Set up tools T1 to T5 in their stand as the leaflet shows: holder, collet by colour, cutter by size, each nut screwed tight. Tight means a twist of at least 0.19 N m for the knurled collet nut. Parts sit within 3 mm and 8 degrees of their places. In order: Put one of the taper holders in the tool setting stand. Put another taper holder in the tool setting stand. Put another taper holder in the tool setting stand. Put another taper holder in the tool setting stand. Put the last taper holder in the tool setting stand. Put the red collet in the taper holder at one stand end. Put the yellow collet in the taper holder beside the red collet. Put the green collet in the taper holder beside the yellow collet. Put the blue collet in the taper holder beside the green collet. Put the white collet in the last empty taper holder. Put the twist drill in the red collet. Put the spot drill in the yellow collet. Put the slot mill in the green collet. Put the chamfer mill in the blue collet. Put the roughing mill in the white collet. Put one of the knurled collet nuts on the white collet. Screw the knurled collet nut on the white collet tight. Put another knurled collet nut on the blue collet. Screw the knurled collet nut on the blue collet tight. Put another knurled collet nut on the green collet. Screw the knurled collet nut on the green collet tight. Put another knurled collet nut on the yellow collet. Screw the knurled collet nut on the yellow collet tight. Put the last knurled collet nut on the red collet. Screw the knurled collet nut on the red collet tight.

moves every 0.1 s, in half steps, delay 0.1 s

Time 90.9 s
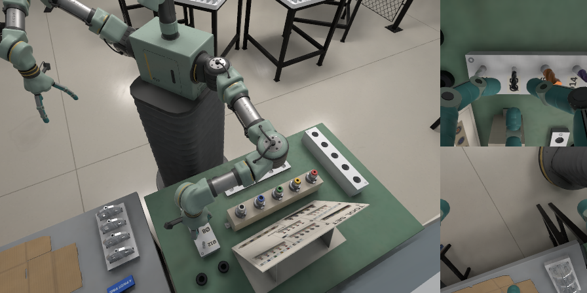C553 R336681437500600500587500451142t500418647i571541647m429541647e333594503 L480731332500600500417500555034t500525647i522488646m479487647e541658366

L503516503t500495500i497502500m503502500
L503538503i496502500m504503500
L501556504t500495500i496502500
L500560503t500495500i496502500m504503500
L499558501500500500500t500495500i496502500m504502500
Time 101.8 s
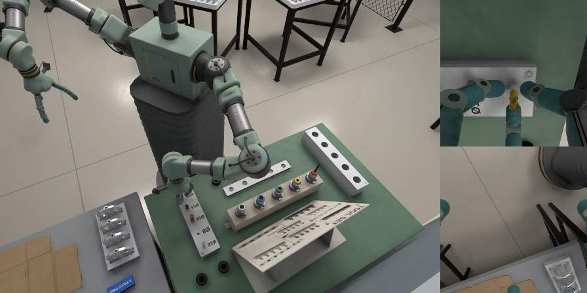C553 R336681437500600500587500451142t500418647i571541647m429541647e333594503 L462747370500600500417500555018t500516647i516491647m485491647e529669363

Lt500495500i496503500m505503500
Lt500494500i496503500m505503500
Lt500494500i495502500m505503500
Lt500499500i495502500m501501500
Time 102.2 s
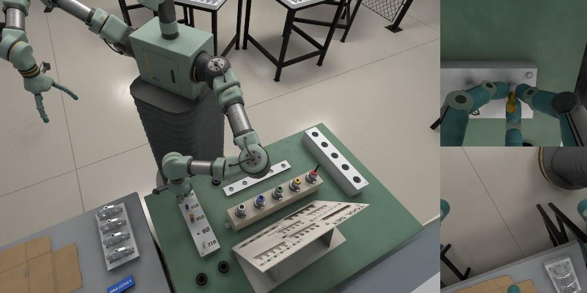C553 R336681437500600500587500451142t500418647i571541647m429541647e333594503 L462747370500600500417500555007t500510648i512494647m489494648e529669363

Li497501500
Lt500494497i496503497m507504496
Lt500492496i495503496m509505495
Lt500494497i496503497m508504496
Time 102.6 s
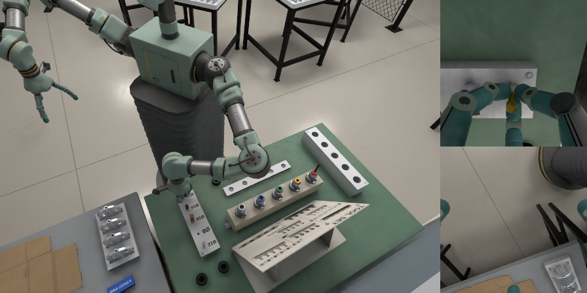C553 R336681437500600500587500451142t500418647i571541647m429541647e333594503 L462747370500600500417500555006t500509647i510494647m490494647e529669363

hold
Lt500495498
hold
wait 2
L503466500
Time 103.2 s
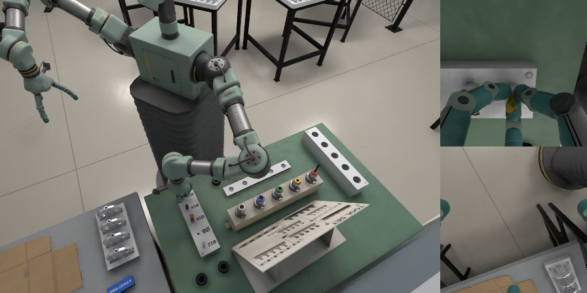C553 R336681437500600500587500451142t500418647i571541647m429541647e333594503 L462747370500600500417500555006t500509647i511494647m490494647e529669363

L508436500
L533410502500494500500
L562408506500490500500
L596426510500484500500i494503497m506506497
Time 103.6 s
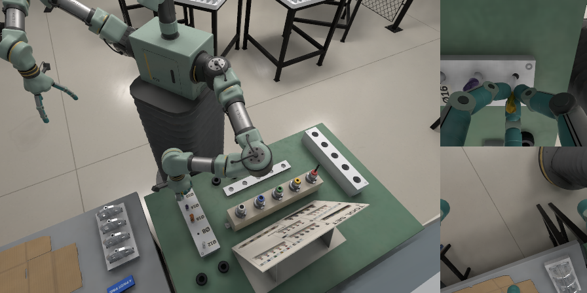C553 R336681437500600500587500451142t500418647i571541647m429541647e333594503 L464736370500600500416500554006t500509647i511494647m491494647e535662364

L617448511500480500500t500494497i493503496m507506496
L629466512500478500500t500493497i492503496
L631472512501478499500t500495498i495502498m506505497
L631472512501478499500
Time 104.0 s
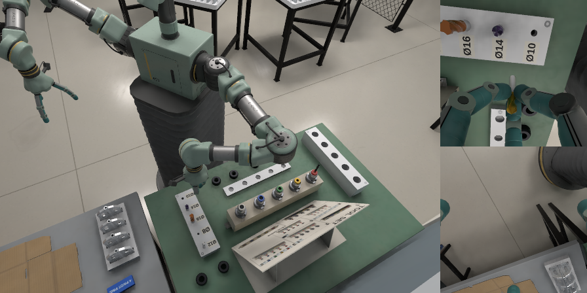C553 R336681438500600500587500451142t500418647i571541647m429541647e333594503 L484727371500600499410500544005t500509647i510494646m490494647e557656376

L631472512501478499500m506505496
L631472512500478500500i495503497
L631472512500478500500
L631472512499478499500
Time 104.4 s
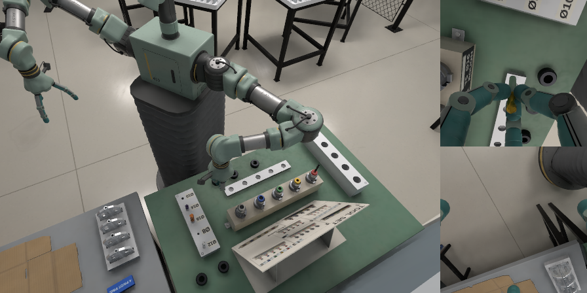C553 R336681437500600500587500451142t500418647i571541647m429541647e333594502 L508723373500600500405500531005t500509647i511494647m490494647e576652397

L631472512499478499500e568486624
L631474512501478499500e556492624
L631472512500476500500
L631472512501476499500
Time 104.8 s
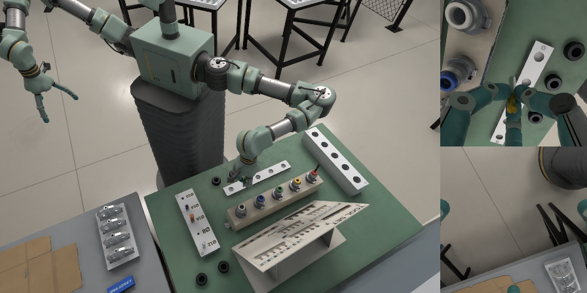C553 R336681437500600500587500451142t500418647i571541647m429541647e333594502 L531719374500600500402500518005t500509647i511494646m490494647e587650420

L631472512499478499500
L631472512500478497500e517484592
L631472512499478499500e510486582
L630472510500478500500e506488567
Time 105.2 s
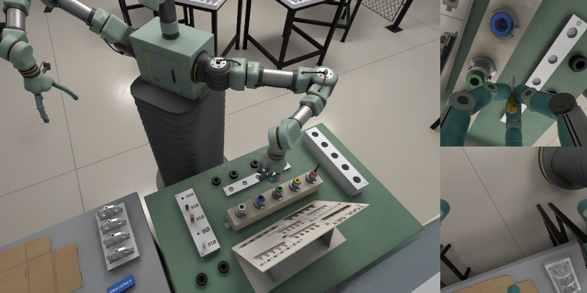C553 R336681437500600500587500451142t500418647i571541647m429541647e333595502 L554714376500600500400500504005t500509647i511494646m490494647e591647438

L627474510500478500500e503486558
L610480510500480500500e501486538
L585494510500484497500e500492523
L551500506
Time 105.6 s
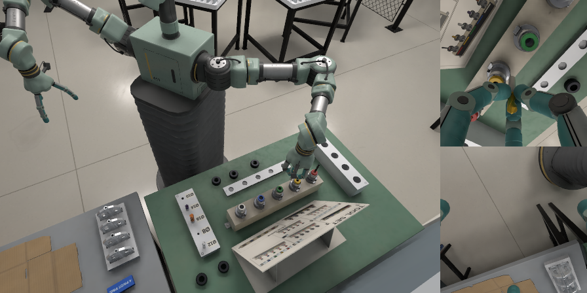C553 R336681437500600500587500451142t500418647i571541647m429541647e333595502 L575711377499600500400499491005t500509647i511494646m490494647e591645446

L523506503
L506506503
hold
hold
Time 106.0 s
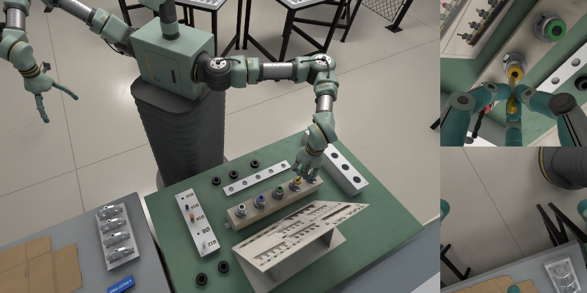C553 R336681437500600500587500451142t500418647i571541647m429541647e333595502 L580712378500600500401500489005t500509647i511494646m490494647e591645447

hold
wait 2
L497496503
hold
hold
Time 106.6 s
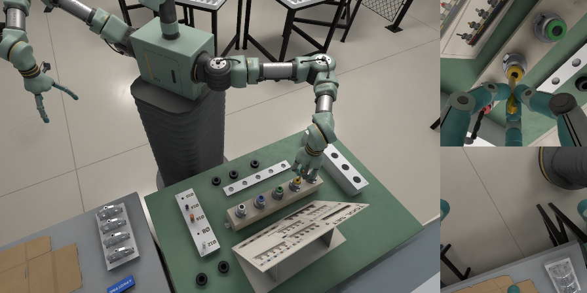C553 R336681437500600500587500451142t500418647i571541647m429541647e333595502 L580712378500600500401500489005t500509647i511494646m490494647e591645447

L499496504
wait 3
L497502503
L494506503
L494512503
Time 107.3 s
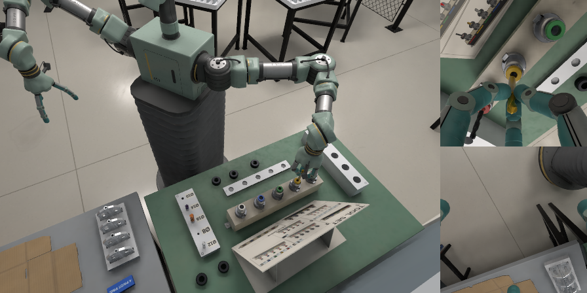C553 R336681437500600500587500451142t500418647i571541647m429541647e333595502 L579712378500600500401500489005t500509647i511494646m490494647e591645447

L496516501
L499524501
L500532503
L501538501e501524496
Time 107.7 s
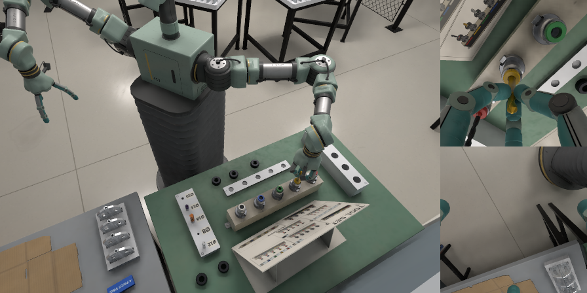C553 R336681437500600500587500451142t500418647i571541647m429541647e333595502 L579716378500600500401500489005t500509647i511494646m490494647e591647446

L501540501e501524496
L499528501e500516494
hold
hold
